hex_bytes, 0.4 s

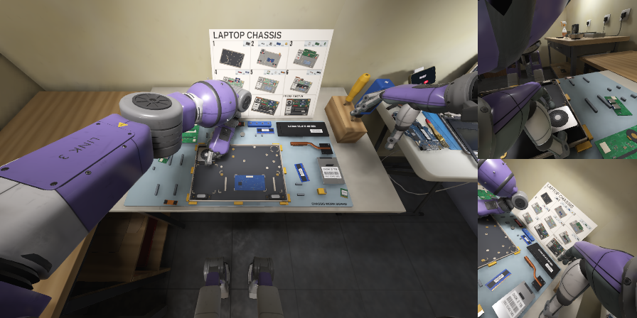R 334 305 269, 0 100 0, -33 0 94, 96, tips 15 -12 123, 21 106 124, 4 106 125, -13 107 122. L -116 495 304, -50 86 -4, 0 4 100, 33, tips 17 -15 112, 16 -80 113, 6 -45 63, -10 -43 56. Base. Head 0 60. Camera 511, 0 87 50, 100 0 0

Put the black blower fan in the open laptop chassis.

8008008008008008000008008008008008008008008008008008008008627F87687F47FF7FC9FA7F580E7FE7F37F27FF80080E83380080D827800800800800800
